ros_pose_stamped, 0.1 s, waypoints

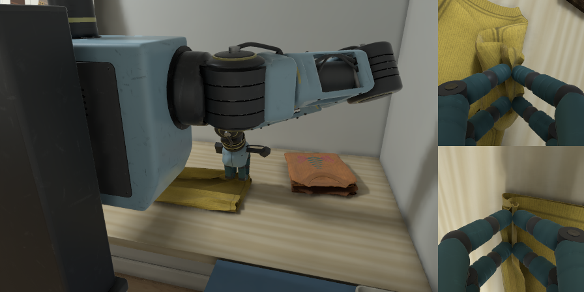R 435 -156 50, 50 1 -86, -86 -1 -50, 0, tips 19 -6 132, 19 9 131, -19 8 131, -19 -6 132. L 419 130 84, 28 46 -84, 87 25 43, 0, tips 17 8 131, 19 -8 131, -19 -7 131, -19 8 131. Base. Camera -358 -349 465, 88 28 -38, 30 -95 -2
right_pose: {position: {x: 0.4353, y: -0.1558, z: 0.0498}, orientation: {x: -0.686, y: 0.679, z: -0.180, w: 0.188}}
right_gripper: {position: 0.0000}
right_thumb: {thumb_x: 0.0186, thumb_y: -0.0061, thumb_z: 0.1317}
right_index: {index_x: 0.0186, index_y: 0.0093, index_z: 0.1309}
right_middle: {middle_x: -0.0186, middle_y: 0.0085, middle_z: 0.1314}
right_ring: {ring_x: -0.0186, ring_y: -0.0062, ring_z: 0.1323}
left_pose: {position: {x: 0.4185, y: 0.1299, z: 0.0840}, orientation: {x: -0.543, y: -0.791, z: -0.282, w: 0.016}}
left_gripper: {position: 0.0000}
left_thumb: {thumb_x: 0.0171, thumb_y: 0.0078, thumb_z: 0.1311}
left_index: {index_x: 0.0186, index_y: -0.0077, index_z: 0.1312}
left_middle: {middle_x: -0.0186, middle_y: -0.0069, middle_z: 0.1309}
left_ring: {ring_x: -0.0186, ring_y: 0.0081, ring_z: 0.1312}
base: {forward: 0.0000, left: 0.0000, turn_left: 0.000}

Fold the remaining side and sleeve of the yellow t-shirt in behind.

right_pose: {position: {x: 0.4341, y: -0.1550, z: 0.0469}, orientation: {x: -0.680, y: 0.673, z: -0.202, w: 0.212}}
right_thumb: {thumb_x: 0.0186, thumb_y: 0.0251, thumb_z: 0.1097}
right_index: {index_x: 0.0186, index_y: -0.0329, index_z: 0.0964}
right_middle: {middle_x: -0.0186, middle_y: -0.0321, middle_z: 0.0968}
right_ring: {ring_x: -0.0186, ring_y: 0.0366, ring_z: 0.0944}
left_pose: {position: {x: 0.4138, y: 0.1310, z: 0.0695}, orientation: {x: -0.521, y: -0.803, z: -0.287, w: -0.019}}
left_thumb: {thumb_x: 0.0184, thumb_y: -0.0228, thumb_z: 0.1104}
left_index: {index_x: 0.0186, index_y: 0.0330, index_z: 0.0975}
left_middle: {middle_x: -0.0186, middle_y: 0.0325, middle_z: 0.0973}
left_ring: {ring_x: -0.0186, ring_y: -0.0323, ring_z: 0.0975}
base: {forward: -0.0003, left: 0.0000, turn_left: 0.000}
